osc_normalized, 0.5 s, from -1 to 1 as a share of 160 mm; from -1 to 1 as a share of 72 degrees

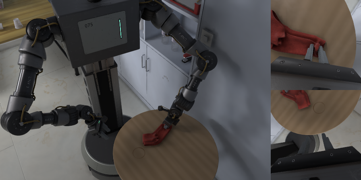R 284 -107 742, 22 42 -88, 88 -47 0, 41. L 316 261 637, -22 -12 -97, -44 90 -1, 18. Base. Camera 1042 -247 1818, -65 28 -70, 42 91 -3

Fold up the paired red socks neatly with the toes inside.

[0.000, 0.000, 0.000, 0.000, 0.000, 0.000, 0.26, 0.027, -0.050, -0.005, 0.000, -0.001, 0.000, 0.93, 0.000, 0.000, 0.000]
